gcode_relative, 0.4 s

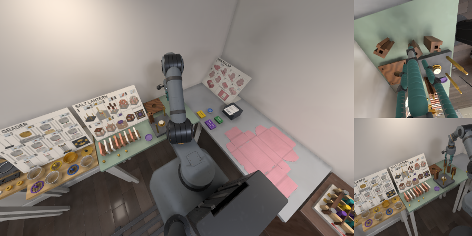R 619 -192 131, 0 0 -100, -89 -45 0, 56. Base. Camera 3 131 839, 50 -31 -81, -52 -85 0

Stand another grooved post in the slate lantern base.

G91 G1 X0.4 Y0.8 Z-12.6 A0.0 B0.0 C0.0 S55.4
